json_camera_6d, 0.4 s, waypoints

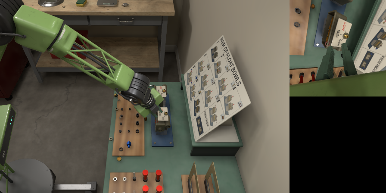R 61 76 1025, 39 44 81, 73 -68 2, 20. Base. Camera 1866, 1 -67 -75
{"arm": {"position": [0.061, 0.076, 1.025], "rotation": [-0.563, -0.578, 0.590, 0.728, -0.685, 0.025], "gripper": 0.020}, "base": [0.000, 0.000, 0.000]}

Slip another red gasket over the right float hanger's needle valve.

{"arm": {"position": [0.053, 0.079, 1.022], "rotation": [-0.912, -0.235, 0.335, 0.374, -0.809, 0.453], "gripper": 0.020}, "base": [0.000, 0.000, 0.000]}
